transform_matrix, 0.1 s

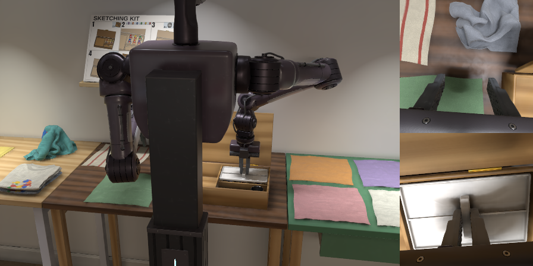R 331 -163 77, 8 0 -100, -2 -100 0, 11. L 383 215 145, 34 -2 -94, -5 -100 0, 60. Base. Camera -1165 -255 814, 92 16 -36, 17 -99 -1
right matrix: 0.996 -0.020 0.084 0.331 -0.020 -1.000 -0.003 -0.163 0.084 0.002 -0.996 0.077; gripper: 0.011
left matrix: 0.938 -0.053 0.342 0.383 -0.050 -0.999 -0.019 0.215 0.342 0.000 -0.940 0.145; gripper: 0.060
base: 0.000 0.000 0.000

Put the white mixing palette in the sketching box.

right matrix: 0.996 -0.019 0.084 0.330 -0.019 -1.000 -0.002 -0.163 0.084 0.001 -0.996 0.071; gripper: 0.008
left matrix: 0.938 -0.053 0.342 0.383 -0.050 -0.999 -0.019 0.215 0.342 0.001 -0.940 0.145
